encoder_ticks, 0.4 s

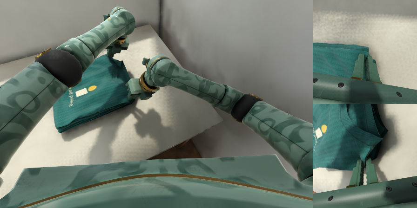R joints 53 14 -64 105 78 -87 79, 424 85 863, 10 57 -81, 37 -78 -50, 8. L joints 80 1 -67 35 66 -114 -91, 672 203 873, 18 51 -84, 39 -82 -42, 7. Torso joints 293. Base. Camera 148 -3 1309, 46 -2 -89, -5 -100 0
2653,2213,1317,3247,2930,1054,2942,8,2958,2059,1286,2443,2803,749,1013,7,293,0,0,2048

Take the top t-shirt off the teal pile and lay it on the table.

2653,2211,1316,3249,2929,1053,2946,8,2958,2062,1287,2445,2804,747,1012,0,293,0,0,2048
